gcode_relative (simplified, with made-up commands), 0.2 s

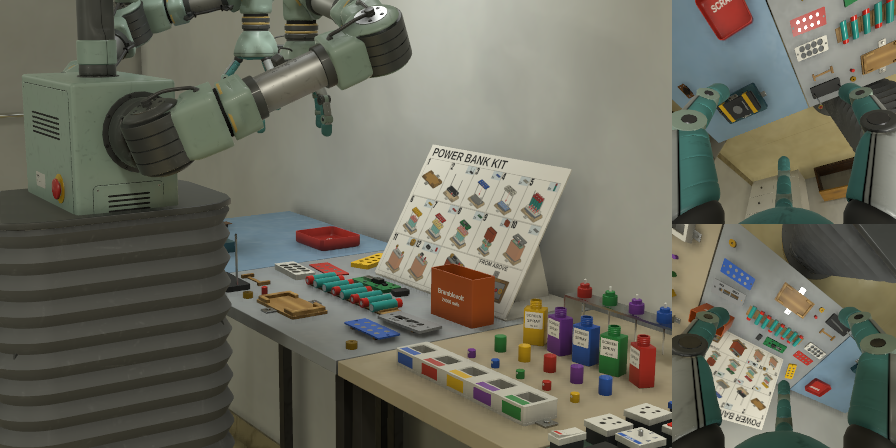R 382 -49 352, 0 0 -100, -8 100 0, 132, tips 0 -74 147, 64 37 147, -64 37 147. L 495 351 358, 0 0 -100, 9 -100 0, 132, tips 0 74 147, 64 -37 147, -64 -37 147. Base. Camera -588 -1786 577, 50 84 -20, 86 -51 -1

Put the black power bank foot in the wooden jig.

T1 G91 G1 X3.5 Y-20.6 Z-36.7 A-0.1 B0.1 C10.2 S116.8
T1 M100 (thumb) 0.0 3.9 -0.7
T1 M100 (index) -4.9 -2.5 -0.6
T1 M100 (middle) 4.9 -2.5 -0.6
T2 G91 G1 X-19.1 Y-15.8 Z-38.1 A0.1 B0.1 C13.0 S115.9
T2 M100 (thumb) 0.0 -3.6 0.3
T2 M100 (index) -5.0 3.6 0.4
T2 M100 (middle) 5.0 3.6 0.4
